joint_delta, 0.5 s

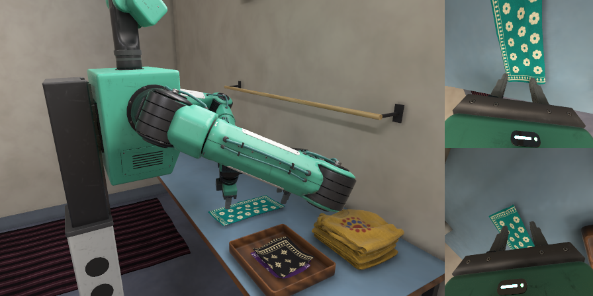R joints 63 35 -87 98 73 -57 -101, 574 -66 86, 9 40 -91, -29 -86 -41, 48. L joints 79 3 -116 111 72 -94 95, 365 10 87, 11 39 -91, -30 -86 -40, 48. Torso joints 737. Base. Camera -109 -902 637, 43 85 -31, 89 -46 -3

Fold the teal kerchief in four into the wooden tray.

R525488495556432388763503 L550613491609422598328503 B500500500
